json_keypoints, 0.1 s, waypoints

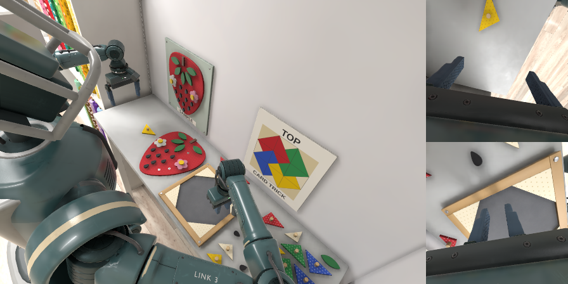R 397 -215 63, 1 1 -100, -98 21 -1, 28. L 371 404 172, 0 0 -100, -100 -9 0, 110. Base. Camera 79 -434 742, 52 49 -70, 75 -66 9
{"right": {"points": [395.8, -216.2, 182.7, 420.5, -220.5, 62.9, 373.7, -210.2, 62.5]}, "left": {"points": [370.5, 403.0, 291.8, 305.8, 397.8, 171.7, 435.3, 409.4, 171.9]}, "base": [0.0, 0.0, 0.000]}

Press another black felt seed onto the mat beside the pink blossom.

{"right": {"points": [395.5, -270.2, 173.6, 420.0, -269.0, 53.7, 372.1, -270.1, 53.5]}, "left": {"points": [370.6, 402.5, 291.6, 305.9, 397.3, 171.5, 435.4, 408.9, 171.6]}, "base": [-0.5, 0.0, 0.000]}
